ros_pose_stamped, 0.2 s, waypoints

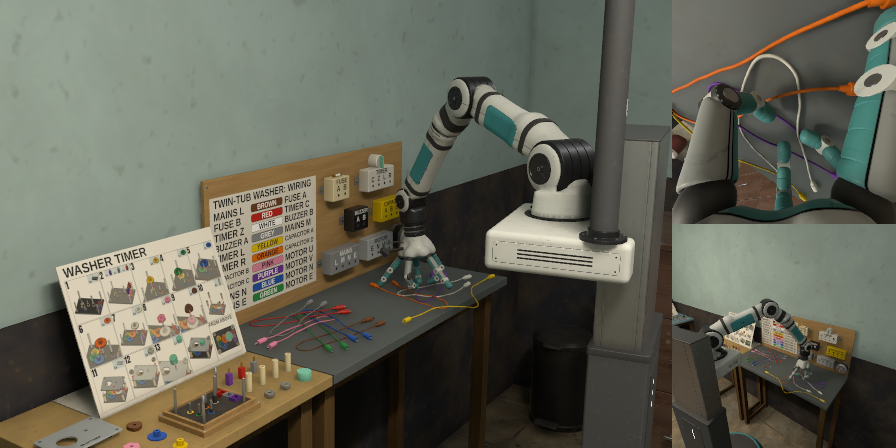R 502 -360 15, -15 2 -99, -17 -99 0, 40, tips 0 -28 133, 113 -37 129, 17 23 133, -16 23 133, -111 -36 131. Base. Camera -268 1811 721, 42 -88 -22, -90 -43 0
pose: {position: {x: 0.5015, y: -0.3602, z: 0.0148}, orientation: {x: -0.993, y: 0.083, z: 0.078, w: 0.006}}
gripper: {position: 0.0398}
thumb: {thumb_x: 0.0000, thumb_y: -0.0276, thumb_z: 0.1326}
index: {index_x: 0.1131, index_y: -0.0368, index_z: 0.1288}
middle: {middle_x: 0.0167, middle_y: 0.0227, middle_z: 0.1328}
ring: {ring_x: -0.0164, ring_y: 0.0227, ring_z: 0.1329}
little: {little_x: -0.1115, little_y: -0.0361, little_z: 0.1305}
base: {forward: 0.0000, left: 0.0000, turn_left: 0.000}

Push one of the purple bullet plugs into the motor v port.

pose: {position: {x: 0.5050, y: -0.3609, z: 0.0358}, orientation: {x: -0.995, y: 0.083, z: 0.049, w: 0.003}}
thumb: {thumb_x: 0.0000, thumb_y: -0.0272, thumb_z: 0.1322}
index: {index_x: 0.1130, index_y: -0.0366, index_z: 0.1289}
middle: {middle_x: 0.0168, middle_y: 0.0229, middle_z: 0.1329}
ring: {ring_x: -0.0164, ring_y: 0.0218, ring_z: 0.1323}
little: {little_x: -0.1130, little_y: -0.0367, little_z: 0.1288}
base: {forward: 0.0000, left: 0.0007, turn_left: 0.000}
